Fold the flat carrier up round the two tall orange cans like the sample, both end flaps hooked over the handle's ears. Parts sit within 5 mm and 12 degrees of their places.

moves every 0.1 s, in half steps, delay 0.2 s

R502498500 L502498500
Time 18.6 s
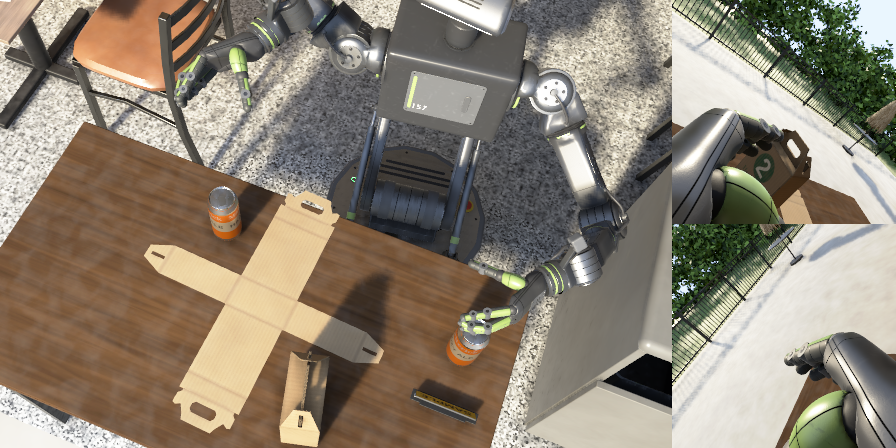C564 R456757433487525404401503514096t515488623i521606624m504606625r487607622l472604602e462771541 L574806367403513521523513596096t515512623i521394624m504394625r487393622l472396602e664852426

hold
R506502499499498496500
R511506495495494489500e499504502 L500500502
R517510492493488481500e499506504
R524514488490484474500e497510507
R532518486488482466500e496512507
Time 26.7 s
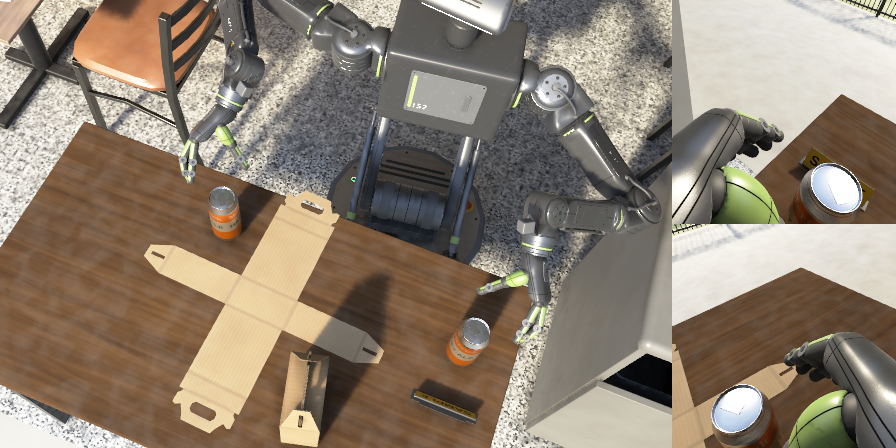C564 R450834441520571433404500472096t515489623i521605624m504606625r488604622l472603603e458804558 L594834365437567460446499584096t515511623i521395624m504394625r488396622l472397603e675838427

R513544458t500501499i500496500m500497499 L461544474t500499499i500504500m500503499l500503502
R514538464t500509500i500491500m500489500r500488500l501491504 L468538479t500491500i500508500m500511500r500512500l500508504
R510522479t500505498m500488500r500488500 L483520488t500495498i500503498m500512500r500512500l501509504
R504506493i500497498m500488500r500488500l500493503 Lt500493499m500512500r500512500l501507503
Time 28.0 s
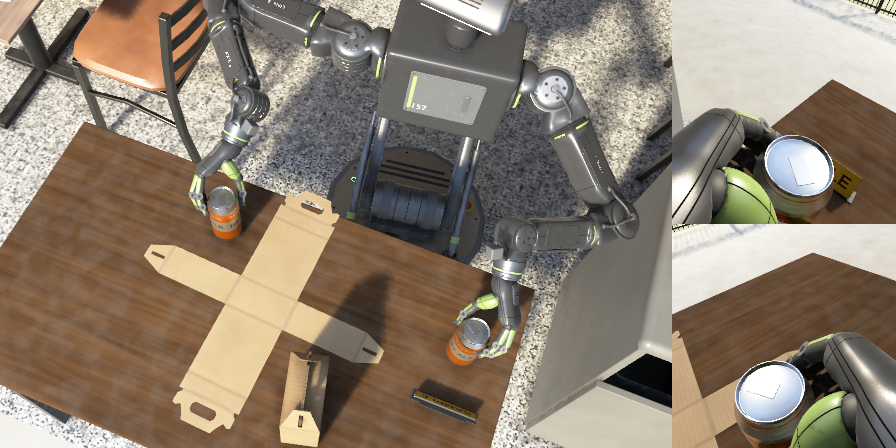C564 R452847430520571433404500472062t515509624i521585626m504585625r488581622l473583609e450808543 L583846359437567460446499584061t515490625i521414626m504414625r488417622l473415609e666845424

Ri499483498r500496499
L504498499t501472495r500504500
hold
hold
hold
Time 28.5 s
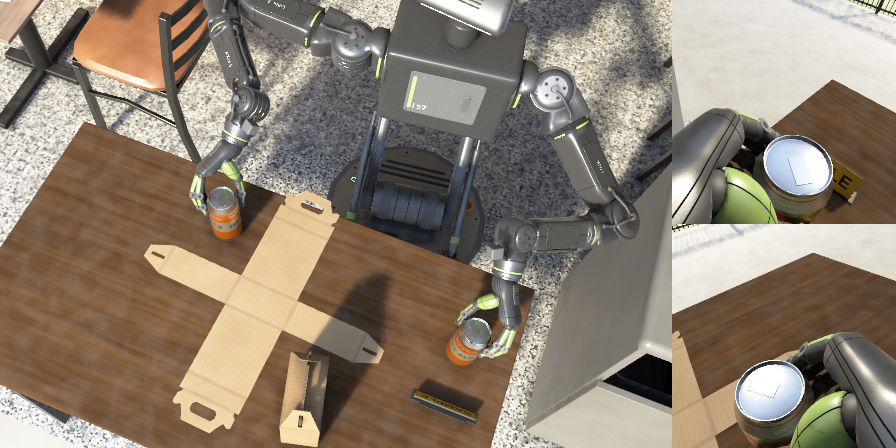C564 R452847430520571433404500472059t515511625i521585626m504585625r487580621l473581609e450808543 L583846359437567460446499584059t516489625i521416625m504415625r487419622l473418609e666845424

R502468501 L502468500t500472495i500513499r500503499e492494492
R502438501t500529494i500484498r500497500 L502438500
R502422500 L500422502498500500500
R503426503t502528495m501490498 L503428505
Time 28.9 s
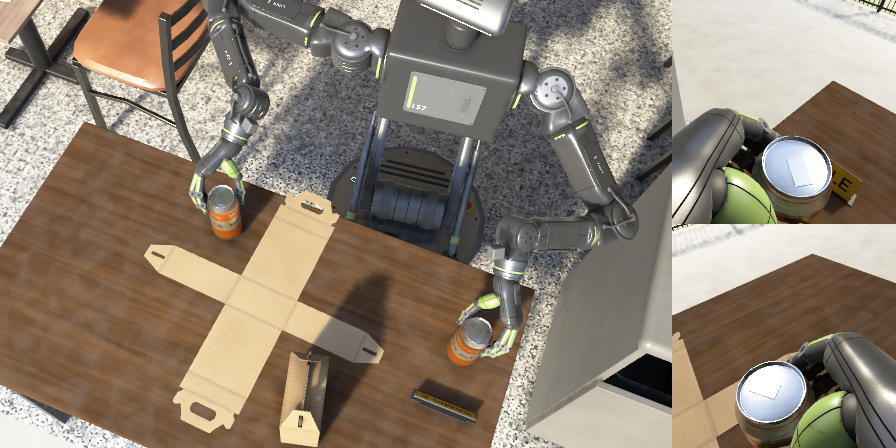C564 R452845430520572433404500472059t515510625i520584625m503585626r487579621l473581609e450808543 L584844358438568460445499584059t515489625i520416625m503415625r487419622l473418609e665844423

R503452503t503527496i500485499 L505452503
Rt503525496i500486499
R502494501t503524497i500487499m501491499r501498500
Rt502523497i500488499
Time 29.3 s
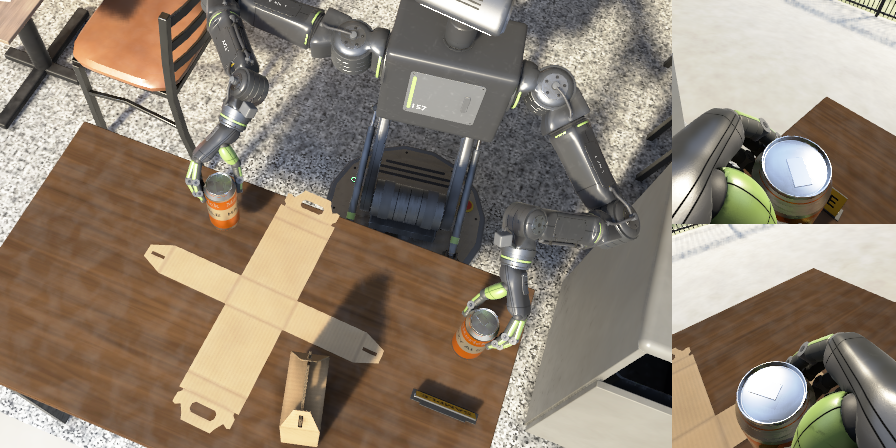C564 R452832430520571433404500472059t514510624i521584625m504585625r487579621l473581609e450809543 L584831358438567460445499584059t515489625i521416625m503415625r487419621l473418609e663838419

Rt502522497m500492499
Rr500498500
Rt502523497 L503494505
Rt502524496i499487499m501491498 L503494505
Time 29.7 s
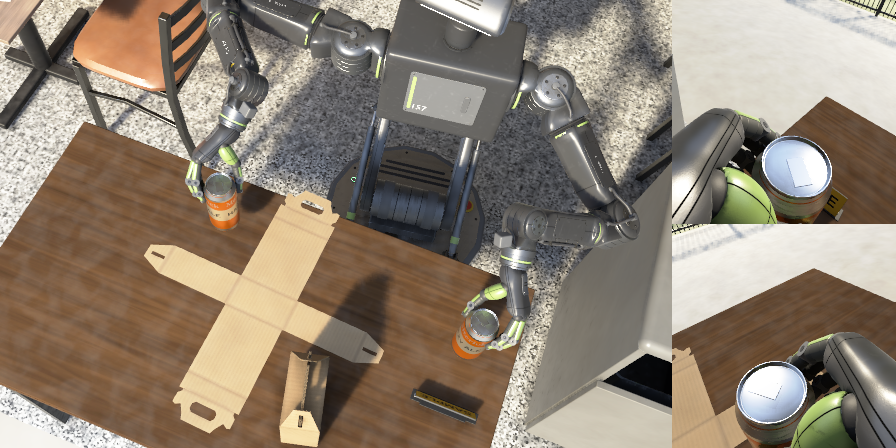C564 R452832429520571433404500472060t514510624i521584625m504585626r488579621l473581609e449809543 L584831358438567460445499584059t515489625i521416625m503415625r487419621l473418609e663838419

hold
R503494503 L503494503
Rt503526496i500486499
Rr500497500
B500497503
B500487512
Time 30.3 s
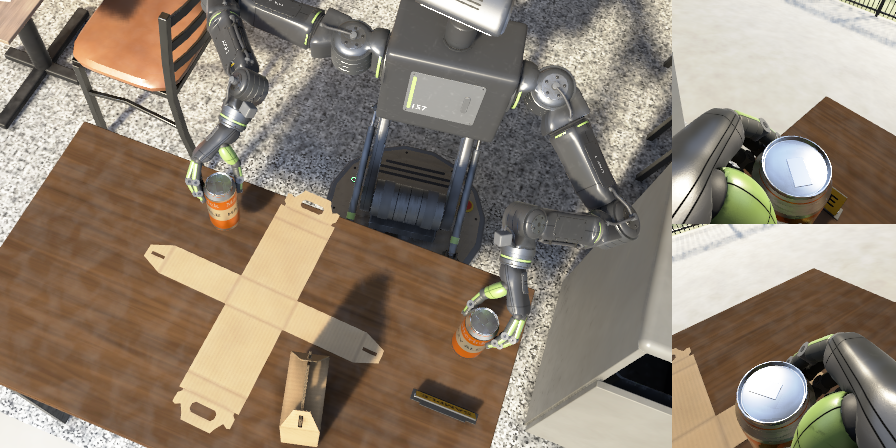C564 R452831430520571433404500472060t514510624i521584625m504585625r487579621l473581609e450809543 L584831359438567460445499584059t515489625i521416625m503415625r487419621l473418609e663838419

B501474525
B502461537
B502452545
B502446550
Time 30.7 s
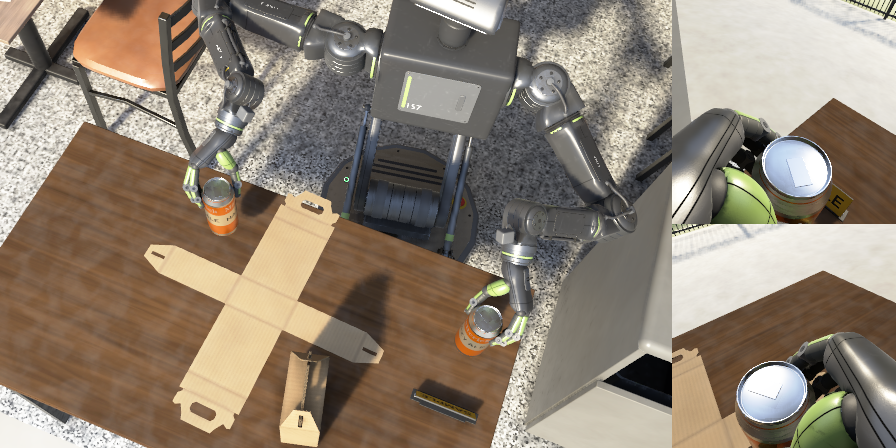C564 R451831425523571434406500467059t515510624i521584625m504585625r487579622l473581609e443809539 L585831361440567457441499581059t514489625i521416625m503415625r487419621l473418609e661838423

B503444552
B503446551
B503453545
B502462537
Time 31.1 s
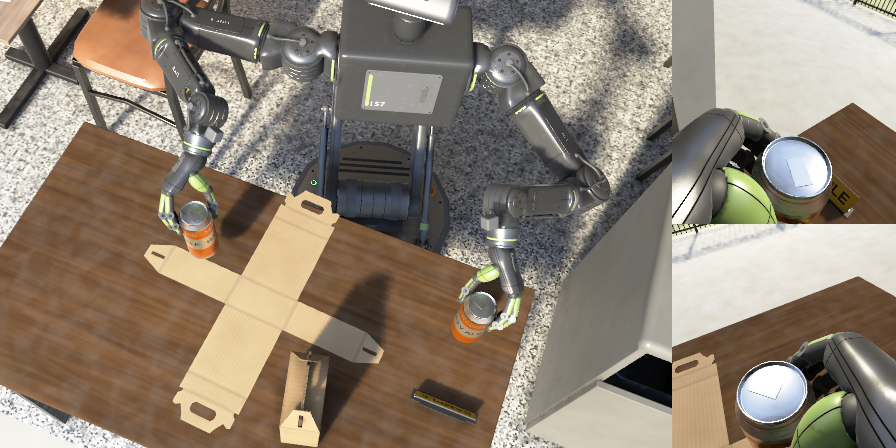C564 R441831412532571437411500455059t515510624i521584625m504585625r487579622l473581609e418809523 L583830366446567449431500572059t514489625i521416625m503415625r487419621l473418609e650838440

B501474525
B500487513
hold
hold
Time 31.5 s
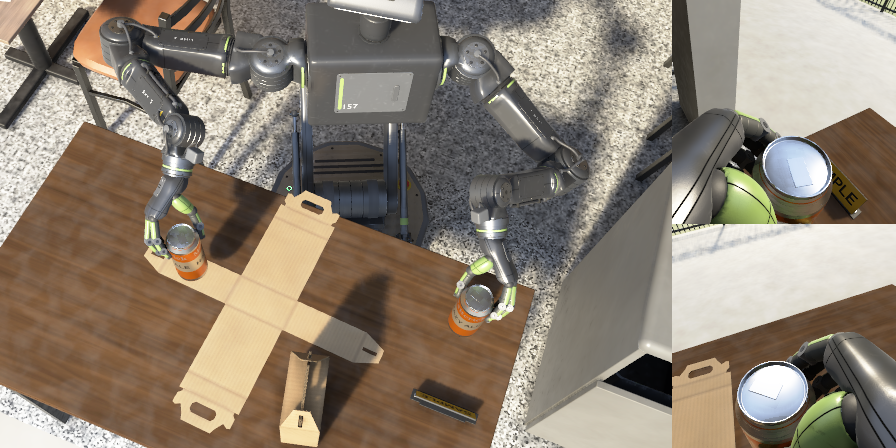C564 R436832399539571442417501445059t515510624i521584625m504585625r487579622l473581609e400809507 L582831370453567443423499564059t514489625i521416625m503415625r487419621l473418609e641838452

hold
hold
hold
hold
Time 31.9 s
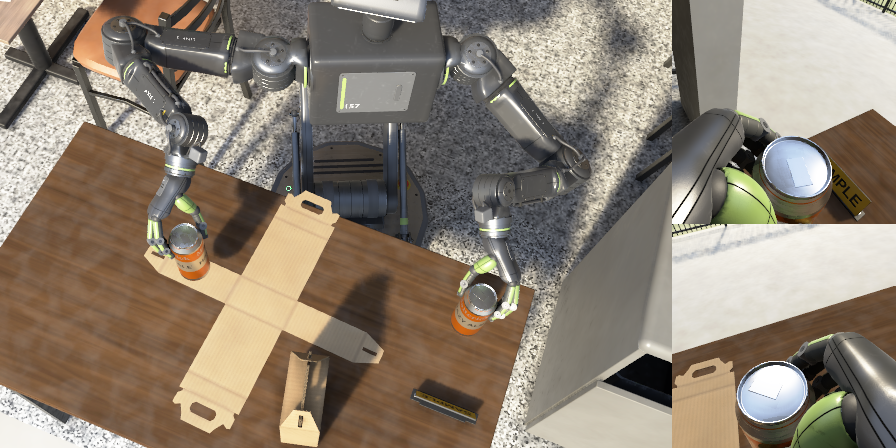C564 R437831399539571442417500445059t515510624i521584625m504585625r487579622l473581609e400809506 L584831371452567443423499564059t514489625i521416625m503415625r487419621l473418609e641838452

hold
hold
R505492486500494500500 L475498506500508500500
R505494468500490500500 L440502508500516500500
